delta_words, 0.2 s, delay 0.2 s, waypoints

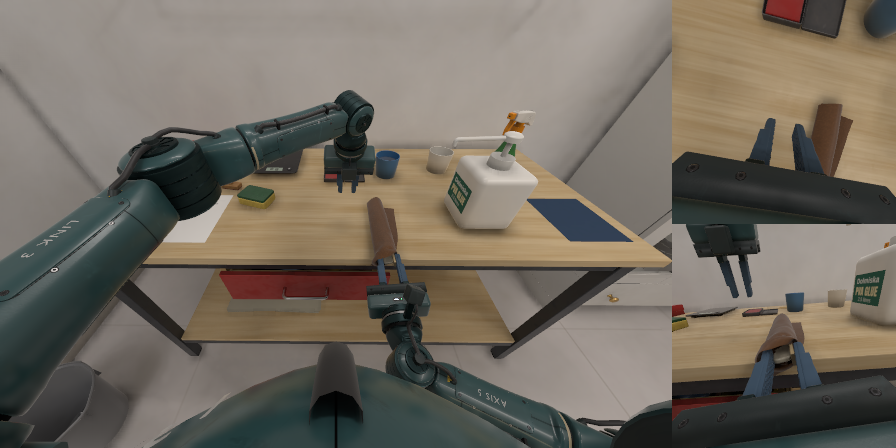R 120 399 318, 3 0 100, 99 -16 -3, 27. L 29 323 501, -1 95 31, 100 1 -2, 24. Base. Head 0 42. Camera 1168, 0 67 74, 100 0 0

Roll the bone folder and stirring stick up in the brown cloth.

R right 1 tipaway 1 tipleft 7 close 6 L near 1 tipaway 0 B500500500 E499500
